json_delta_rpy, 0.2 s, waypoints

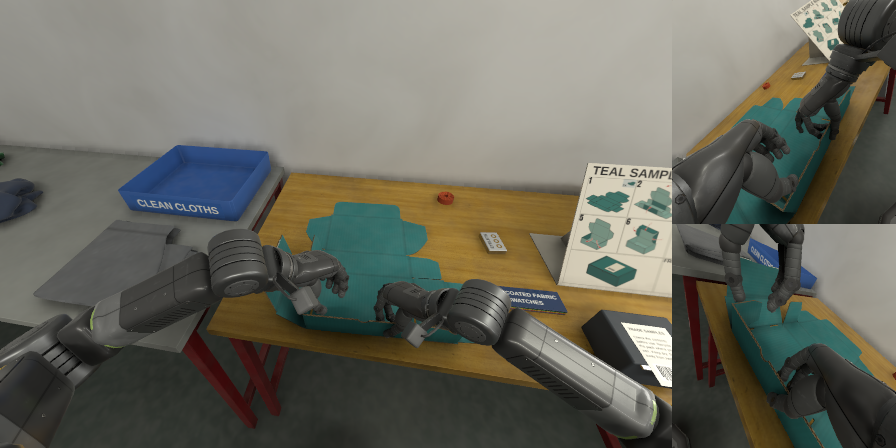R 413 -50 44, -5 21 -98, 81 59 8, 0, tips 22 30 126, 23 46 119, 6 34 104, -13 104 122, -28 101 104. L 401 63 130, -2 -20 -98, -83 54 -10, 31, tips 15 -24 124, 21 -70 125, 4 -70 125, -12 -71 121, -27 -73 109. Base. Head 7 38. Camera 106 11 586, 74 10 -66, 13 -99 -1

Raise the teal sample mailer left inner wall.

{"right": {"position": {"x": -1.5, "y": 0.3, "z": -4.7}, "rotation": {"roll": -0.3, "pitch": 0.4, "yaw": 0.3}, "thumb": {"thumb_x": -4.9, "thumb_y": 24.3, "thumb_z": -7.5}, "index": {"index_x": -4.0, "index_y": -9.5, "index_z": -5.5}, "middle": {"middle_x": 0.8, "middle_y": -7.0, "middle_z": -7.9}, "ring": {"ring_x": -0.1, "ring_y": 0.2, "ring_z": 0.0}, "little": {"little_x": -0.3, "little_y": 1.6, "little_z": -0.4}}, "left": {"position": {"x": 2.6, "y": -18.4, "z": -55.7}, "rotation": {"roll": 1.2, "pitch": 0.3, "yaw": -1.6}, "grip": 0.32, "thumb": {"thumb_x": 0.1, "thumb_y": 0.4, "thumb_z": 0.1}, "index": {"index_x": -0.4, "index_y": 0.4, "index_z": -0.6}, "middle": {"middle_x": 0.0, "middle_y": -0.2, "middle_z": 0.1}, "ring": {"ring_x": -0.2, "ring_y": -0.4, "ring_z": 0.3}, "little": {"little_x": -0.2, "little_y": -0.1, "little_z": -0.2}}, "base": {"forward": 0.1, "left": 0.1, "turn_left": 0.0}, "head": {"pan": -0.6, "tilt": 0.1}}
